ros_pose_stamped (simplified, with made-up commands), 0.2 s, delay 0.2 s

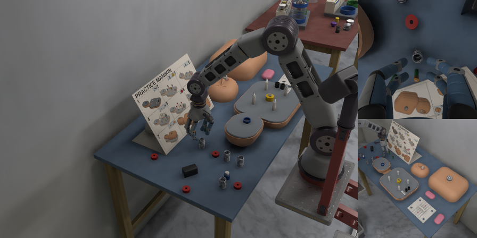R 810 103 67, 1 0 -100, 38 93 0, 39, tips 18 -27 147, 18 28 147, -18 27 147, -18 -28 147. Base. Camera 129 1196 1108, 47 -65 -60, -83 -55 -5
pose: {position: {x: 0.8100, y: 0.1031, z: 0.0675}, orientation: {x: 0.194, y: 0.981, z: -0.001, w: 0.003}}
gripper: {position: 0.0390}
thumb: {thumb_x: 0.0185, thumb_y: -0.0274, thumb_z: 0.1467}
index: {index_x: 0.0184, index_y: 0.0276, index_z: 0.1468}
middle: {middle_x: -0.0184, middle_y: 0.0275, middle_z: 0.1466}
ring: {ring_x: -0.0184, ring_y: -0.0277, ring_z: 0.1468}
base: {forward: 0.0000, left: 0.0000, turn_left: 0.000}

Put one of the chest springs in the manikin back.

pose: {position: {x: 0.8104, y: 0.1038, z: 0.0403}, orientation: {x: 0.194, y: 0.981, z: -0.001, w: 0.003}}
thumb: {thumb_x: 0.0184, thumb_y: -0.0273, thumb_z: 0.1467}
index: {index_x: 0.0184, index_y: 0.0279, index_z: 0.1467}
middle: {middle_x: -0.0184, middle_y: 0.0278, middle_z: 0.1467}
ring: {ring_x: -0.0184, ring_y: -0.0281, ring_z: 0.1466}
base: {forward: 0.0000, left: 0.0001, turn_left: 0.000}
